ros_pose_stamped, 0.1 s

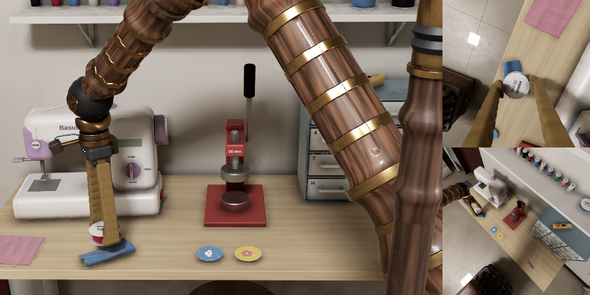R 647 645 69, 0 -1 -100, 86 52 0, 69. Camera -528 343 771, 92 2 -39, 2 -100 -1
pose: {position: {x: 0.6471, y: 0.6446, z: 0.0693}, orientation: {x: 0.491, y: 0.871, z: -0.003, w: 0.000}}
gripper: {position: 0.0695}

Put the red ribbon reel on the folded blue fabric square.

pose: {position: {x: 0.6471, y: 0.6438, z: 0.0697}, orientation: {x: 0.488, y: 0.873, z: -0.002, w: 0.002}}
gripper: {position: 0.0651}
